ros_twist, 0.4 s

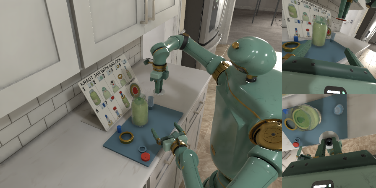R 398 -244 1119, 0 0 -100, -50 -87 0, 23. L 381 -65 1013, 34 -94 0, -94 -34 0, 110. Base. Camera 493 724 1730, 0 -84 -55, -100 1 -2

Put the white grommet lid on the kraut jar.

right_twist: {linear: {x: 0.179, y: 0.042, z: 0.085}, angular: {x: 0.00, y: 0.00, z: 0.00}}
right_gripper: {position: 0.011}
left_twist: {linear: {x: 0.000, y: 0.000, z: 0.000}, angular: {x: 0.00, y: 0.00, z: 0.00}}
left_gripper: {position: 0.110}
cmd_vel: {linear: {x: 0.000, y: 0.000}, angular: {z: 0.000}}
